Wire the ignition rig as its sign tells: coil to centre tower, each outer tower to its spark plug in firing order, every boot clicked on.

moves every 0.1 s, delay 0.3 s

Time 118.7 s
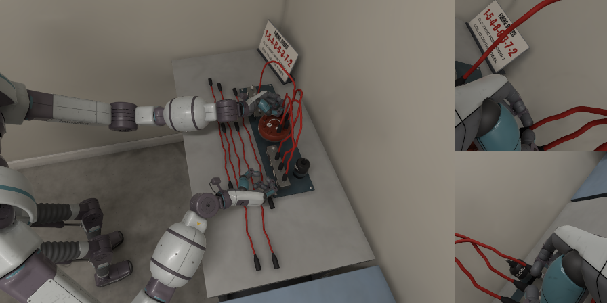C558 R530731365547524585585512449008t524538633i526578635m509554593e422733238 L555728443593524474477483404000t523455632i527429635m509446585e387732435

L481495505t500501500m500499503e484509513
L473492508t500499500i500501500e478511518
L469491510e475512520
L469488510e476511519
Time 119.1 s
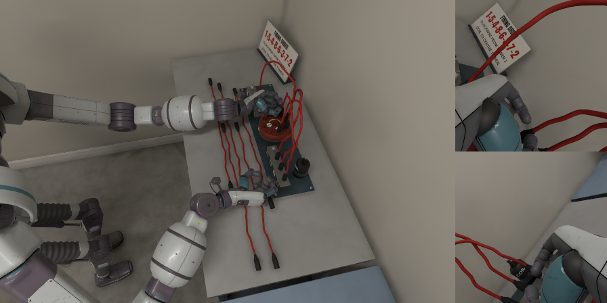C558 R530731365547524585585512449008t524538633i526578635m509554593e422732238 L551727445593524474478483404009t524463633i526421635m509446593e383734438

L472489508e478509517
L479489506e484505513
L485492504
L492496502
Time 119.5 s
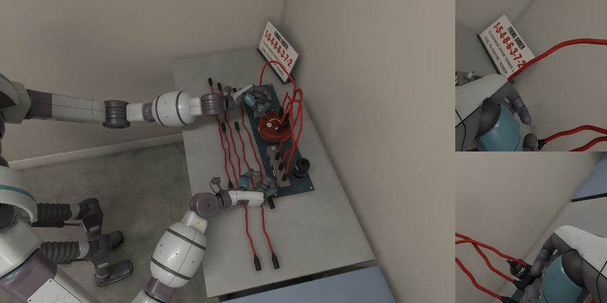C558 R530731365547524585585512449008t524538633i526578635m509554593e423733238 L538723448594524474478483404008t524462633i526422635m509446593e373739445

hold
hold
hold
R494495501497499500500t500496500i499504500 L492496507501501501500t500504500i500496500
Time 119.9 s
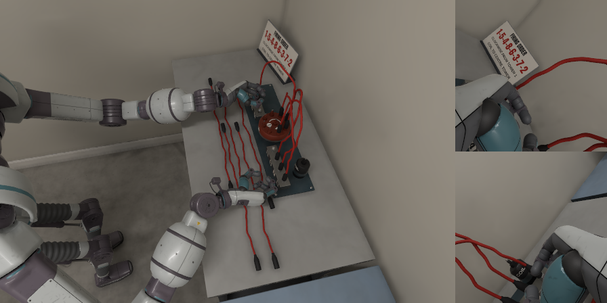C558 R530730365547524585585512449008t524538633i526578635m509554593e423733238 L534720449593524474478483404008t524462633i526422635m509446593e370740448

R488490502494498501500t500492500i499507500 L484493515502503502500t500507500i499493500
R483488504488496502500t500489502i499510500 L476494525507510505500t500510501i499490500e475483548
R479493506481493503500t500489501i499511500 L473498528513518509500t500511501i498490500
R480496506478492503500t498490506i498511506 L472500531516521511500t498511505i498490505
R481498505477492504500t496490511i497507509 L474502527516522511500t496511511i497490511
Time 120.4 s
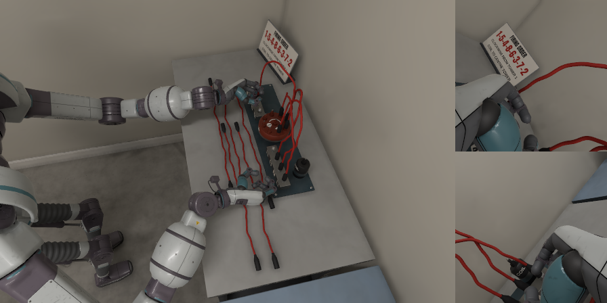C558 R527728365546529584586510450016t524533633i525584635m509554593e425728235 L530719453592527472475485404016t524467633i526416635m509446593e364738456

R483499504477492504500t497490515i497509515 L477502524517522510500t497510515i497490515e474446559
R484499505477491504500t499492512i498509513 L478501523518522510500t500508513i499492513e478442552
R485501505477491504500t502494508 L478502523519522510500t502505508i500496507
R485501506477492504500t502497503 L479503522519521510500i500498502
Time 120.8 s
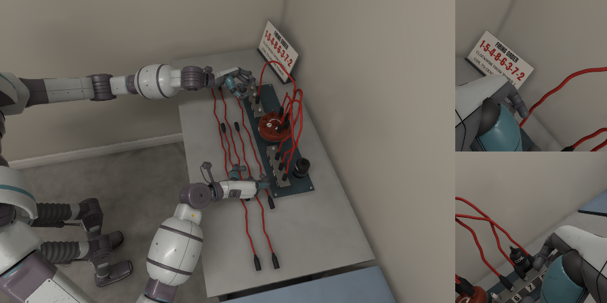C558 R519728367537552577590500456034t522521640i523596641m509554593e432719233 L519720462579545458453498412034t522480640i523404642m509446593e354725477

R486502506477492504500t502499501e521486516 L479504522520519509500t500501501
R486502507477492504500e522487519 L479504521521518509500
R487502506477492504500t499500500 L479504520522518509500
R486503506477492504500 L478505520523516509500
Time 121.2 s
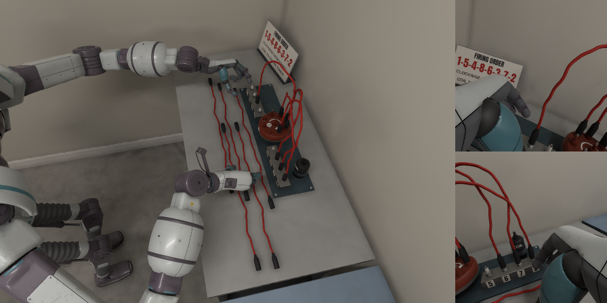C558 R511729368525579556595492470048t522511653i521605654m509554593e442709238 L509722471555569452427512433047t522488654i521395654m509446593e345700496

R486504507478492504500 L477506520524514509500
R486505507478492503500 L476508519525512509500
R486506507477492503500 L475509520526510510500e493479508
R486507507477492504500 L474511520526507511500e494481507
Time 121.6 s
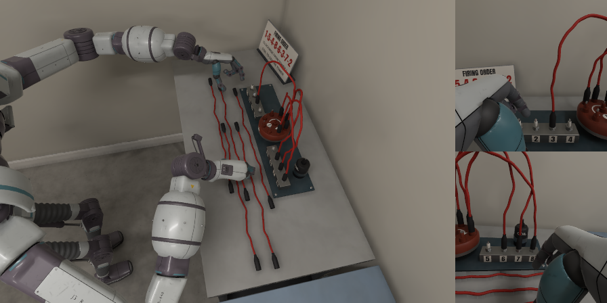C558 R506731369517593534598489483048t522511653i521605654m509554593e448706245 L500724479537586464413519455048t522489653i521395654m509446593e342690501

R486509508477492504500 L474512521526505512500e494483506
R485511508477492504500 L472516522525503513500
R485513507477492503500 L470517525525501514500
R486515507478493503500e513495532 L469521525524500515500
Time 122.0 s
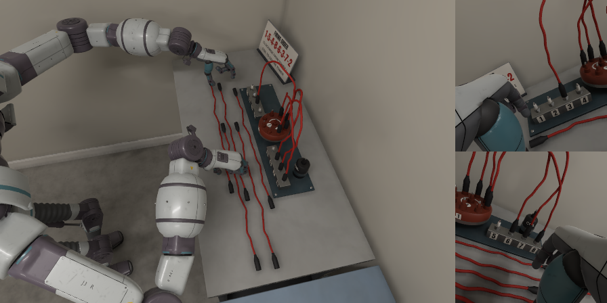C558 R499734371509600501600491500048t522511653i521605654m509554593e456704260 L487729490519598498404518477048t522489653i521395654m509446593e338681505

R488516506481494503500 L473523523519499513500
R491514505485495502500 L479524518513499510500
R494515503491497502500 L486522512507499506500e498501500
R497513501496499501500 L492517506
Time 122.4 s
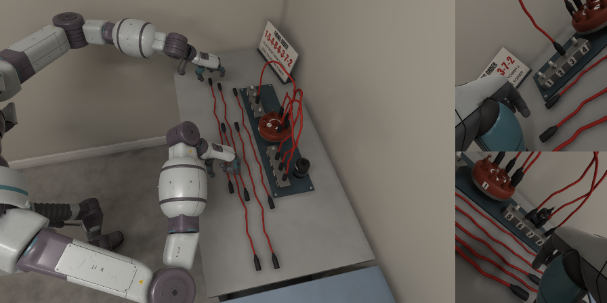C558 R493739372507596473599496511048t522511653i521605654m509554593e460703270 L475736500502596528402507483048t522489653i521395654m509446593e336678506

R499508500 L497510502
R499503500 L499504500
hold
hold
